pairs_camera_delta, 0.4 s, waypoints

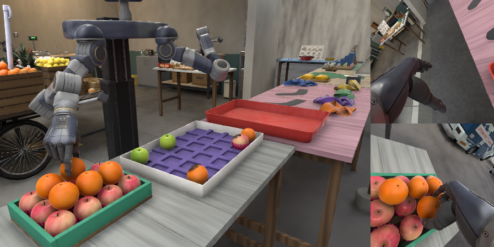R -311 116 723, 1 95 31, 13 31 -94, 40, tips 15 9 125, 15 82 126, 6 45 63, -10 43 56, -22 42 51. L 157 -367 1702, 1 95 31, -32 30 -90, 96, tips 15 12 123, 21 -106 124, 4 -106 125, -13 -107 122, -28 -104 102. Base. Camera 1257, -1 -95 -31

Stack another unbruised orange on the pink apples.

R: position x=+3 y=+11 z=+4 rotation rx=-0.1 ry=+0.0 rz=+0.0 grip=-15 thumb thumb_x=+0 thumb_y=+19 thumb_z=-2 index index_x=+2 index_y=-20 index_z=-2 ring ring_x=+0 ring_y=+0 ring_z=+0 little little_x=+0 little_y=+0 little_z=+0 | L: position x=+0 y=+0 z=+0 | base forward=+0 left=+0 turn_left=+0.0
